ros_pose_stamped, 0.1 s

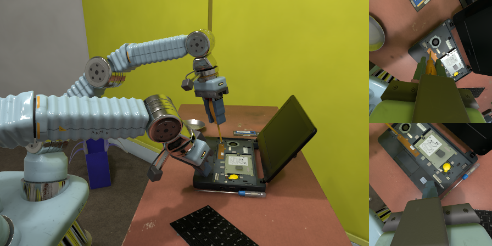R 637 -53 40, 36 50 -78, 81 -58 1, 0. L 661 136 103, 23 -3 -97, 66 -73 18, 25. Camera 666 -682 415, -11 92 -37, 99 12 -1
right_pose: {position: {x: 0.6366, y: -0.0533, z: 0.0401}, orientation: {x: -0.839, y: -0.434, z: -0.293, w: 0.148}}
right_gripper: {position: 0.0000}
left_pose: {position: {x: 0.6612, y: 0.1364, z: 0.1031}, orientation: {x: 0.923, y: 0.366, z: 0.101, w: 0.056}}
left_gripper: {position: 0.0250}

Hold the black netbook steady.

right_pose: {position: {x: 0.6366, y: -0.0528, z: 0.0375}, orientation: {x: -0.840, y: -0.434, z: -0.291, w: 0.148}}
right_gripper: {position: 0.0002}
left_pose: {position: {x: 0.6615, y: 0.1367, z: 0.0986}, orientation: {x: 0.779, y: 0.617, z: 0.079, w: 0.081}}
left_gripper: {position: 0.0000}
